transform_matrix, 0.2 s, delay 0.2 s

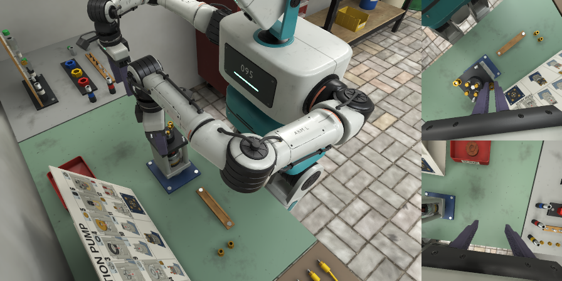R 377 -361 192, 0 0 -100, 4 -100 0, 77. L 399 -49 182, -1 0 -100, 47 88 0, 14. Base. Camera 574 458 815, -36 -54 -76, -82 57 -1
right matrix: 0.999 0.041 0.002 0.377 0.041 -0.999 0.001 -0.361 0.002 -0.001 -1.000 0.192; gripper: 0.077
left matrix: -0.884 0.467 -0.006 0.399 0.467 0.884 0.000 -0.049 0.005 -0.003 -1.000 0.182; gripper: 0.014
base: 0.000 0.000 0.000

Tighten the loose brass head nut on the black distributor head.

right matrix: 0.999 0.041 0.001 0.377 0.041 -0.999 0.001 -0.361 0.001 -0.001 -1.000 0.192
left matrix: -0.556 0.831 0.002 0.401 0.831 0.556 -0.003 -0.048 -0.003 0.000 -1.000 0.182; gripper: 0.000
